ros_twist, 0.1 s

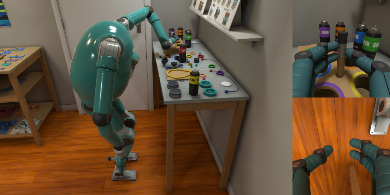R 41 -310 314, -1 -1 -100, -1 100 -1, 30, tips 0 -24 145, 12 23 147, -12 23 147. L 491 584 940, 38 93 2, 93 -38 1, 9, tips 0 14 144, 12 -12 146, -12 -12 146. Base. Camera 223 -1258 1435, 0 86 -51, 100 -3 -4

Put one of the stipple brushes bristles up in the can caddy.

right_twist: {linear: {x: 0.000, y: 0.000, z: 0.000}, angular: {x: 0.00, y: 0.00, z: 0.00}}
right_gripper: {position: 0.029}
right_thumb: {thumb_x: 0.000, thumb_y: 0.000, thumb_z: 0.000}
right_index: {index_x: 0.000, index_y: 0.000, index_z: 0.000}
right_middle: {middle_x: 0.000, middle_y: 0.000, middle_z: 0.000}
left_twist: {linear: {x: 0.002, y: 0.001, z: -0.044}, angular: {x: 0.00, y: 0.00, z: 0.00}}
left_gripper: {position: 0.000}
left_thumb: {thumb_x: 0.000, thumb_y: 0.000, thumb_z: 0.000}
left_index: {index_x: 0.000, index_y: 0.000, index_z: 0.000}
left_middle: {middle_x: 0.000, middle_y: 0.000, middle_z: 0.000}
cmd_vel: {linear: {x: 0.000, y: 0.000}, angular: {z: 0.00}}
